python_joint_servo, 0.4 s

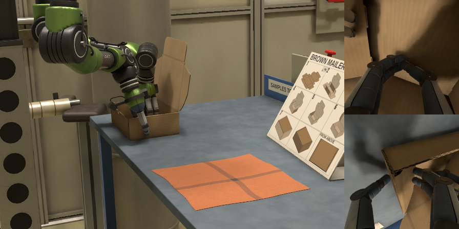R joints -50 -20 100 -23 -88 -27, 305 -28 42, 32 34 -89, 3 93 37, 46, tips 0 -33 145, 12 31 147, -12 30 146. L joints -23 -8 87 -18 -88 -65, 372 83 16, 0 -34 -94, 1 94 -34, 0, tips 0 2 142, 12 -3 145, -12 -3 145. Torso joints 784. Base. Camera -243 -1759 536, 34 91 -25, 93 -36 -4
right.servo_j([-0.868, -0.341, 1.744, -0.404, -1.528, -0.468])
right.gripper.move(0.046)
right.move_thumb(0.000, -0.033, 0.145)
right.move_index(0.012, 0.031, 0.147)
right.move_middle(-0.012, 0.030, 0.146)
left.servo_j([-0.409, -0.133, 1.523, -0.319, -1.528, -1.128])
left.gripper.move(0.000)
left.move_thumb(0.000, 0.002, 0.142)
left.move_index(0.012, -0.003, 0.145)
left.move_middle(-0.012, -0.003, 0.145)
torso.move(0.784)
base.move(0.000, 0.000, 0.000)

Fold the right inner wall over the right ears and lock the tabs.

right.servo_j([-0.921, -0.310, 1.700, -0.455, -1.592, -0.419])
right.gripper.move(0.018)
right.move_thumb(0.000, -0.016, 0.141)
right.move_index(0.012, 0.017, 0.144)
right.move_middle(-0.012, 0.017, 0.143)
left.servo_j([-0.409, -0.130, 1.509, -0.321, -1.524, -1.126])
left.gripper.move(0.001)
left.move_thumb(0.000, -0.008, 0.138)
left.move_index(0.012, 0.006, 0.141)
left.move_middle(-0.012, 0.008, 0.140)
